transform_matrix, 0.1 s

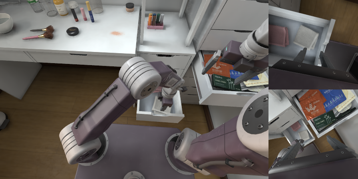R 323 -312 830, 17 -6 -98, -34 -94 0, 110. L 333 -148 511, 2 0 -100, -100 0 -2, 54. Camera 9 3 1201, 52 4 -85, 7 -100 0
right matrix: 0.925 -0.341 0.167 0.323 -0.337 -0.940 -0.056 -0.312 0.176 -0.005 -0.984 0.830; gripper: 0.110
left matrix: -0.002 -1.000 0.022 0.333 -1.000 0.002 -0.001 -0.148 0.001 -0.022 -1.000 0.511; gripper: 0.054

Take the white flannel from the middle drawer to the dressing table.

right matrix: 0.925 -0.341 0.166 0.323 -0.337 -0.940 -0.056 -0.311 0.176 -0.004 -0.984 0.830
left matrix: -0.002 -1.000 0.013 0.380 -1.000 0.002 -0.001 -0.154 0.001 -0.013 -1.000 0.513; gripper: 0.060
